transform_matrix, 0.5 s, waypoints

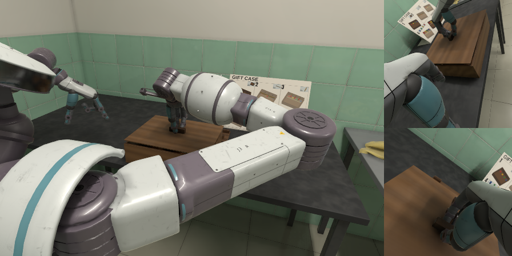R 729 -169 909, 2 -2 -100, 100 -7 2, 12, tips 22 44 153, 30 76 154, 6 76 154. L 612 162 957, 0 0 -100, -59 81 0, 84, tips 21 14 152, 21 -127 154, 9 -54 93. Base. Camera -124 -430 1334, 88 20 -43, 23 -97 3
right matrix: 0.066 0.998 0.023 0.729 0.998 -0.066 -0.017 -0.169 -0.015 0.024 -1.000 0.909; gripper: 0.012; thumb: 0.022 0.044 0.153; index: 0.030 0.076 0.154; middle: 0.006 0.076 0.154
left matrix: -0.806 -0.592 -0.001 0.612 -0.592 0.806 0.002 0.162 0.000 0.002 -1.000 0.957; gripper: 0.084; thumb: 0.021 0.014 0.152; index: 0.021 -0.127 0.154; middle: 0.009 -0.054 0.093
base: 0.000 0.000 0.000

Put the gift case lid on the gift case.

right matrix: 0.061 0.998 0.026 0.729 0.998 -0.061 -0.018 -0.169 -0.017 0.027 -1.000 0.906; gripper: 0.000; thumb: 0.028 0.077 0.138; index: 0.030 0.055 0.145; middle: 0.007 0.065 0.149
left matrix: -0.806 -0.592 -0.001 0.612 -0.592 0.806 0.002 0.161 0.000 0.002 -1.000 0.958; index: 0.021 -0.129 0.153
base: 0.000 0.001 -0.001
